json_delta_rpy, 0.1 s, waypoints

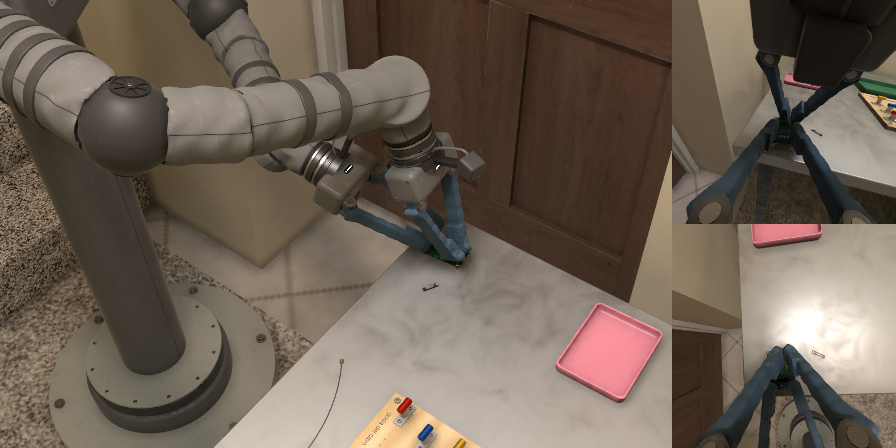R 682 -276 30, 34 -16 -93, -44 -90 0, 1. L 643 -247 28, 87 -39 -31, -41 -91 0, 19. Camera 696 -1066 917, -15 67 -72, 99 14 -7

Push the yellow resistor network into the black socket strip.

{"right": {"position": {"x": 0.2, "y": -0.5, "z": -5.7}, "grip": 0.00}, "left": {"position": {"x": -0.7, "y": 0.5, "z": 0.3}, "rotation": {"roll": 0.0, "pitch": -0.2, "yaw": 0.1}, "grip": 0.00}}
